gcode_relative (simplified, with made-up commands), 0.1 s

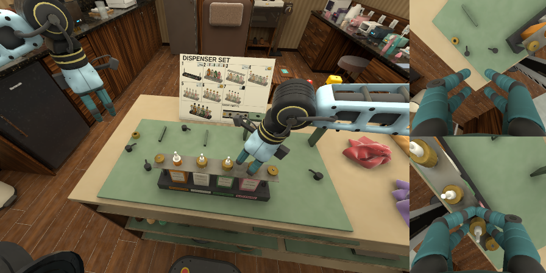R 394 -83 162, 9 13 -99, 83 -55 0, 0, tips 18 -9 126, 19 3 124, -19 21 131, -19 -21 131. L 446 347 259, 0 0 -100, -65 -76 0, 23, tips 19 19 131, 19 -20 131, -19 -20 131, -19 20 131. Base. Camera 132 11 547, 66 9 -74, 13 -99 0

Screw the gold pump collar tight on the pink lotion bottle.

T1 G91 G1 X0.0 Y0.0 Z0.0 A0.0 B0.0 C-2.5 S0.0
